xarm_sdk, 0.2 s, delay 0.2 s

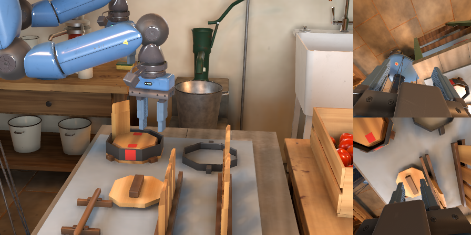R 399 -373 167, 0 1 -100, 68 -73 -1, 36. L 545 157 203, 0 0 -100, 34 -94 0, 94. Base. Camera -122 -1425 603, 46 82 -34, 88 -48 1
right.set_servo_cartesian([398.9, -373.0, 167.2, -179.7, -0.5, 43.1])
right.set_gripper_position(324)
left.set_servo_cartesian([544.6, 157.0, 202.7, -180.0, 0.2, 20.0])
left.set_gripper_position(850)
base.move(0.0, 0.0, 0.0)

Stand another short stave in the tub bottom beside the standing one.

right.set_servo_cartesian([395.0, -467.3, 165.8, -179.8, 0.1, 53.9])
left.set_servo_cartesian([544.7, 156.9, 202.6, -179.9, 0.2, 20.0])
